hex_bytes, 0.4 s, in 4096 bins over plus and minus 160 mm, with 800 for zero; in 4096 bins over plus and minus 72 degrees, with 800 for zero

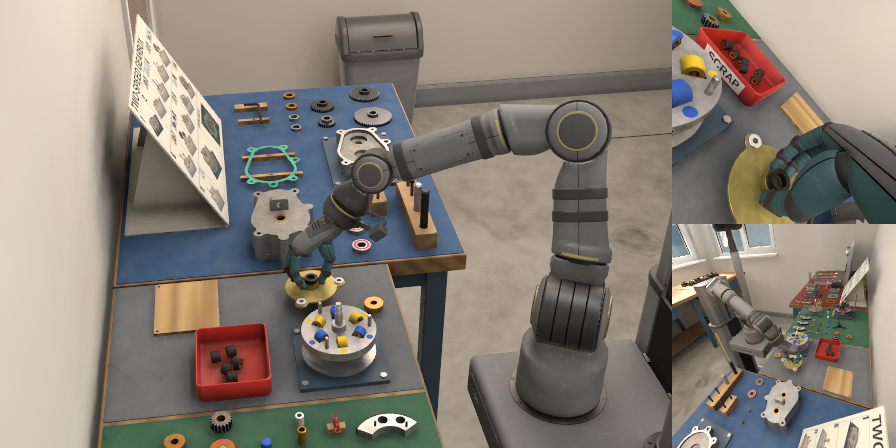R -49 932 1205, 0 100 0, -98 0 -18, 19, tips 13 24 104, 21 55 105, 5 56 105. Base. Camera 979, -1 56 83, 100 1 0

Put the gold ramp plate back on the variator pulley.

ACB7AE5438067F4822F44800800800800800800800800800800800800
